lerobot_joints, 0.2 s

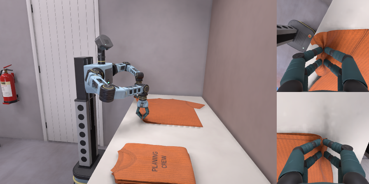R joints 69 53 -79 111 -104 89 55, 438 -197 39, 0 0 -100, -100 -4 0, 0, tips 18 -9 128, 19 7 127, -19 8 128, -19 -8 128. L joints 105 80 -117 136 -95 81 87, 322 272 58, -6 0 -100, 85 53 -6, 1, tips 18 10 128, 19 -7 128, -19 -8 129, -19 8 128. Torso joints 645. Base. Camera 602 -1429 544, -15 96 -24, 99 16 1
{"right_j1.pos": 69.5, "right_j2.pos": 52.9, "right_j3.pos": -79.4, "right_j4.pos": 111.1, "right_j5.pos": -103.8, "right_j6.pos": 88.8, "right_j7.pos": 55.0, "right_grip.pos": 0, "right_thumb_x.pos": 18.3, "right_thumb_y.pos": -9.5, "right_thumb_z.pos": 128.1, "right_index_x.pos": 18.6, "right_index_y.pos": 6.7, "right_index_z.pos": 127.5, "right_middle_x.pos": -18.6, "right_middle_y.pos": 7.6, "right_middle_z.pos": 127.6, "right_ring_x.pos": -18.6, "right_ring_y.pos": -8.5, "right_ring_z.pos": 127.9, "left_j1.pos": 104.7, "left_j2.pos": 80.3, "left_j3.pos": -117.4, "left_j4.pos": 135.7, "left_j5.pos": -94.6, "left_j6.pos": 81.1, "left_j7.pos": 87.0, "left_grip.pos": 1, "left_thumb_x.pos": 18.4, "left_thumb_y.pos": 10.2, "left_thumb_z.pos": 128.4, "left_index_x.pos": 18.6, "left_index_y.pos": -7.2, "left_index_z.pos": 127.6, "left_middle_x.pos": -18.6, "left_middle_y.pos": -8.0, "left_middle_z.pos": 128.6, "left_ring_x.pos": -18.6, "left_ring_y.pos": 8.0, "left_ring_z.pos": 128.3, "t1.pos": 645.4, "forward.pos": 0.0, "left.pos": 0.0, "turn_left.pos": 0.0}

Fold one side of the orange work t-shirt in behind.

{"right_j1.pos": 70.2, "right_j2.pos": 53.8, "right_j3.pos": -78.9, "right_j4.pos": 113.0, "right_j5.pos": -102.3, "right_j6.pos": 90.5, "right_j7.pos": 55.9, "right_grip.pos": 0, "right_thumb_x.pos": 18.4, "right_thumb_y.pos": 12.5, "right_thumb_z.pos": 115.1, "right_index_x.pos": 18.6, "right_index_y.pos": -25.0, "right_index_z.pos": 104.4, "right_middle_x.pos": -18.6, "right_middle_y.pos": -24.1, "right_middle_z.pos": 104.5, "right_ring_x.pos": -18.6, "right_ring_y.pos": 24.4, "right_ring_z.pos": 103.9, "left_j1.pos": 106.5, "left_j2.pos": 81.1, "left_j3.pos": -115.4, "left_j4.pos": 136.4, "left_j5.pos": -90.5, "left_j6.pos": 84.9, "left_j7.pos": 85.6, "left_grip.pos": 0, "left_thumb_x.pos": 18.5, "left_thumb_y.pos": -12.1, "left_thumb_z.pos": 115.5, "left_index_x.pos": 18.6, "left_index_y.pos": 24.6, "left_index_z.pos": 104.2, "left_middle_x.pos": -18.6, "left_middle_y.pos": 26.2, "left_middle_z.pos": 103.3, "left_ring_x.pos": -18.6, "left_ring_y.pos": -25.8, "left_ring_z.pos": 103.7, "t1.pos": 645.4, "forward.pos": 0.1, "left.pos": 0.2, "turn_left.pos": 0.0}
